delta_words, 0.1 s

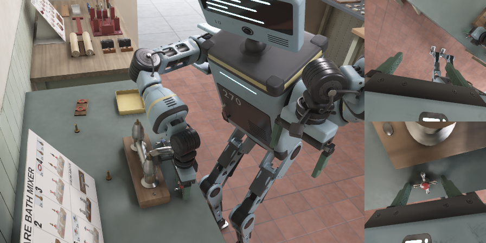R 44 833 700, 1 100 0, -31 0 95, 76. L 296 508 532, 0 100 0, -62 0 79, 110. Base. Camera 850, 3 62 79, 100 -5 0

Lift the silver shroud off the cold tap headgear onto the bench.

R left 1 up 2 away 1 close 5 L right 0 B500500500
